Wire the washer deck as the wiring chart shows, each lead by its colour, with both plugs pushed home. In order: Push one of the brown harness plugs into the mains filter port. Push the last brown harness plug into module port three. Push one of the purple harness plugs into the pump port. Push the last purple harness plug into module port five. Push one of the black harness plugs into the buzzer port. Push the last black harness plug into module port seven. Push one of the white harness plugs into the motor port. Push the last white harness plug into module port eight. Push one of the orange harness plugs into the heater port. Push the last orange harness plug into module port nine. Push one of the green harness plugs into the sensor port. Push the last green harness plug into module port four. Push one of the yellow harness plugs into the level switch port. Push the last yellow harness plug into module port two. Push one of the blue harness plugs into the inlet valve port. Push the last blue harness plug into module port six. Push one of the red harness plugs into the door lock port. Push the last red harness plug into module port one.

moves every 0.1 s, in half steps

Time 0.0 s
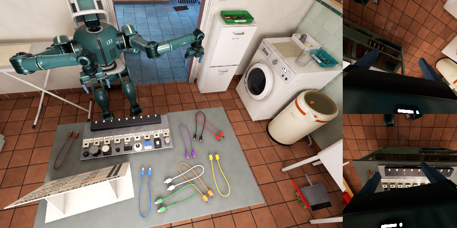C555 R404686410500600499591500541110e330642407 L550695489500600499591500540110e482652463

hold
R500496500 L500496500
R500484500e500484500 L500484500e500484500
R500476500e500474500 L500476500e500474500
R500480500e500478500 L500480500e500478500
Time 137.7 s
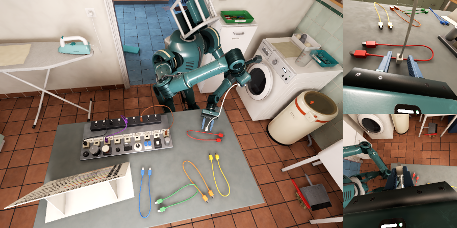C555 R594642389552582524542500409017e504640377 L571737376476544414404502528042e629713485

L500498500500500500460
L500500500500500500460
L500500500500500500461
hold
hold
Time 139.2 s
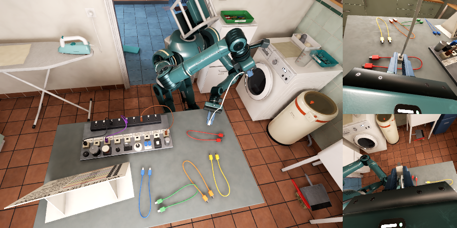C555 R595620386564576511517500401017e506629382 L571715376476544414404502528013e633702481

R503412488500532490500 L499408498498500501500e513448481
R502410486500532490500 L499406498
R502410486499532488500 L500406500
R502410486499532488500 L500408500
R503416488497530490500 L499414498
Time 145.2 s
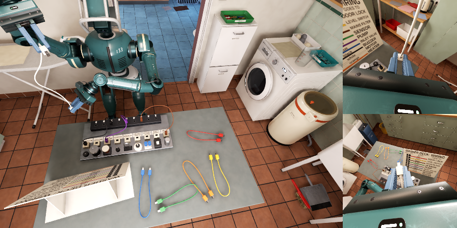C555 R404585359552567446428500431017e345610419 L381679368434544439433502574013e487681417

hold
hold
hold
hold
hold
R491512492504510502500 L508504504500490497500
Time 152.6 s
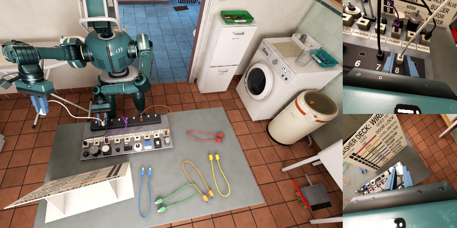C555 R378644339492590457402500520017e332626407 L405731377513557419401500484028e469674414

L499498506e494488499
L498490514e494486499
R501500502502502499500 L496476525e492474499
R501502502 L497462537e490456500
R502516509508510497500 L512446533e506444501
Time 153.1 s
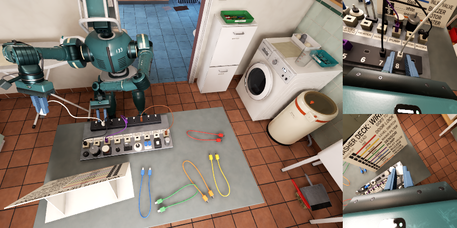C555 R378644340492590458402501521017e333627407 L405726383513557419401500484028e467668414

R505536521516524491500 L534436520503498500500e529426506
R514554529525536484500 L561430502506494501500e558424512
R518566534532542479500 L580424491507492502500
R520570535534546475500 L594426483507490502500
R522574533534546475500 L600432481506488501500
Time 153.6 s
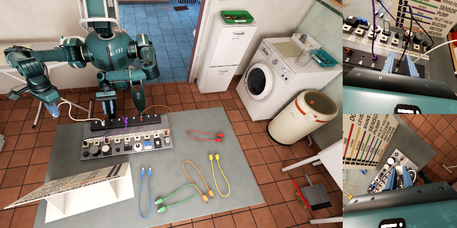C555 R382658347497598482415507552017e332632404 L422707383516561422402499479028e485651418

R526572528534546472500 L603436482506486501500
R528570522533544471500 L605440485507484500500e591468547
R533568515533544471500 L608444488507482500500e583468553
R535568511534544468500 L610446491507482500500e583474559
R538568504530546466500 L610446494508484501500e579484564
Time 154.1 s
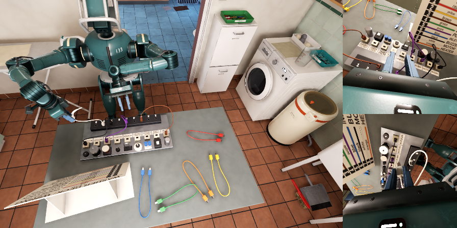C555 R390678352522597509445505584017e329644400 L451691380526566429406500465028e510643431

R539566499524546465500 L608444498510486503500e575488569
R538564497520544466500 L600444501508488504500
R535566497515540467500 L591446503505490504500
R526572495510530473500 L567458500504492502500
R515580497504518485500 L537476500503494500500
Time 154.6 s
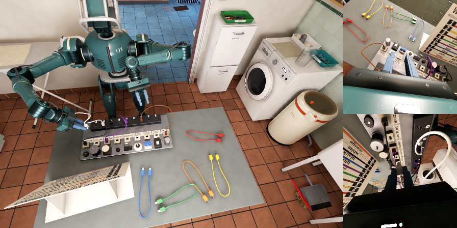C555 R399694352552585511479500598017e320659400 L474678379530571436410500457028e526641448

R506586498501508494500 L514490499
R502588499e494528502
R501580494 L500500500500500500500
R502564486
R502544479 L500500500
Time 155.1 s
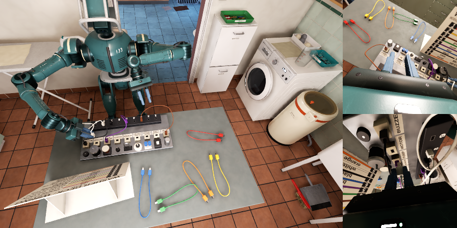C555 R401718350556582509484500599017e319667400 L477675379531571437411500455028e527642449

R503524478
R503508483
hold
R502500499
hold
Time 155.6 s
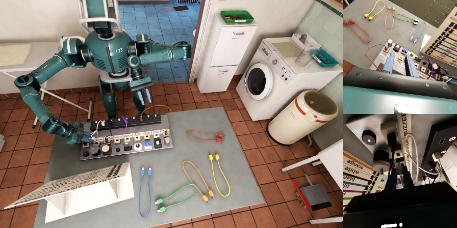C555 R401721346556582509484500599017e322669398 L477676379531571437411500455028e527642449

hold
hold
hold
hold
hold
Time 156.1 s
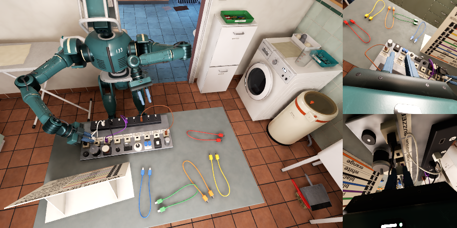C555 R401721346556582509484500599017e322669398 L477676379531571437411500455028e527642449

hold
R498514501
R498528501
R498534501
R498530501
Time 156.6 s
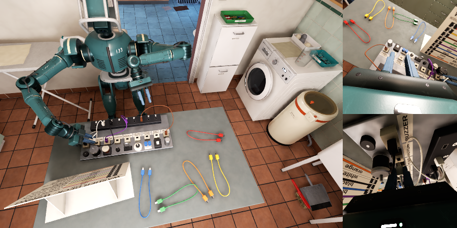C555 R401725347556582509484500599017e322671398 L477676379531571437411500455028e527642449

R498522501
R498520501
R500518500
R500516500
R500514500
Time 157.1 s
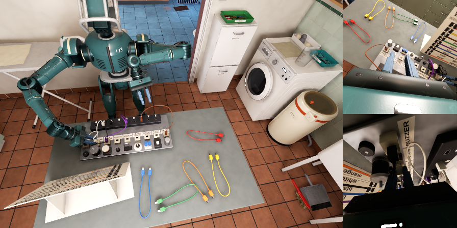C555 R401730347557582509484500599017e322673398 L477675380531571437411500455028e527642449

hold
hold
hold
R502512499
R500520500
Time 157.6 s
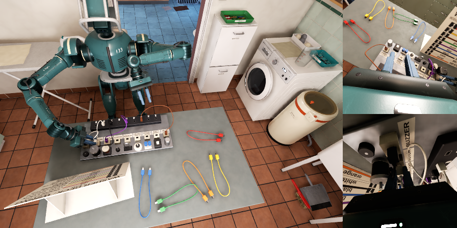C555 R401730347557582509484500599017e322673398 L477675380531571437411500455028e527642449

R500526500
R500530500
R500528500
R500522500
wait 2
R500516500
R500510500
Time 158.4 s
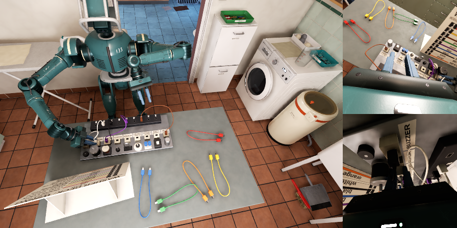C555 R401732347557582509484501599017e322675398 L477675380531571437411500455028e527642449

R500502500
R500496500
hold
hold
R500496500500500500513
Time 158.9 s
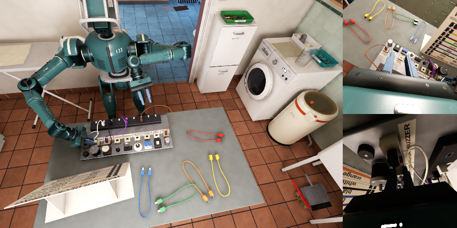C555 R401732347556582509484500599017e322674398 L477676379531571437411500455028e527642449

hold
hold
hold
R500500500
R494490499
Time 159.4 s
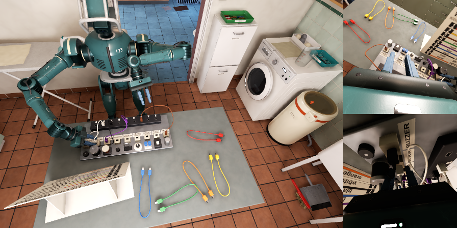C555 R401731347556582509484500599030e322674398 L477675379531571437411500455028e527642449

R489478498
R483458497
R482436496
R485414496
R493400498
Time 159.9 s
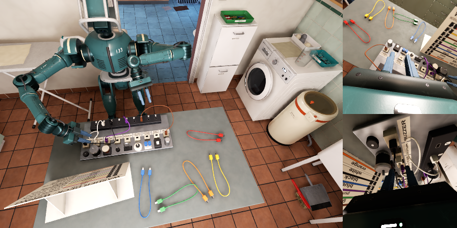C555 R397717346556582509484500599030e319668400 L477676379531571437411500455028e527642449

R497394500
R498394501500498500500
R497408510498488507500
R494430522493478515510
R489456535487466522500
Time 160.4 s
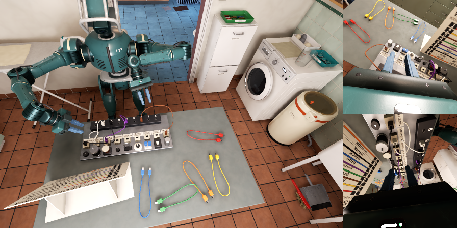C555 R396692349551585511476502597034e321657400 L477676379531571437411500455028e527642449

R483476545481454529500
R483486547475450531500
R483488545472450530500e500462510
R482488540470450530500
R486486535470450530500
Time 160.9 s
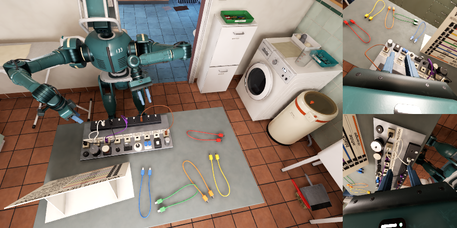C555 R391687360521598505435510575040e321647402 L477675379531571437411500455028e527641449

R488484531468452528500
R490480527466452525500
R492476523465452523500
R495474524465450523500
R498474521465452523500
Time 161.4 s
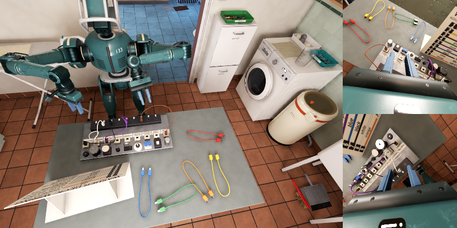C555 R389681368500598478407508535040e320641405 L477676379531571437411500455028e527641449

R500472517468454521500
R499476513475464516500
R500484510483476510500
R501494504492488503500
R501498502497496500500
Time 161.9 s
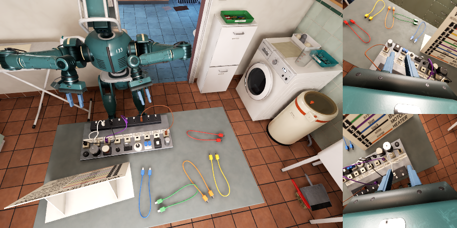C555 R389676371497591458400500506040e318638408 L477676379531571437411500455028e527641449

hold
hold
hold
B500502499
B499504496
R502500499 B498507493
